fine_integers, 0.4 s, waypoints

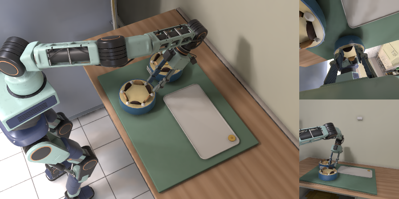R 460 -255 106, -58 13 -81, -24 -97 2, 44. Camera -89 -897 1180, 36 45 -82, 79 -62 1
46036,-25513,10618,-29118,3712,9530,4416

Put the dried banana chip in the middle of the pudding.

48671,-32932,13340,-32434,6324,4806,3916
